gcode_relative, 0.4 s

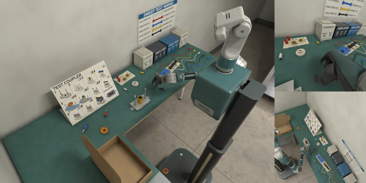R 531 -104 63, 32 35 -88, 74 -67 0, 29, tips 15 16 124, 15 77 125, 7 43 74, -10 40 66, -22 39 60. Base. Camera -156 728 1113, 50 -48 -72, -69 -72 0

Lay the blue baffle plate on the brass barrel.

G91 G1 X9.9 Y-14.0 Z-3.0 A-0.4 B0.4 C1.0 S29.0
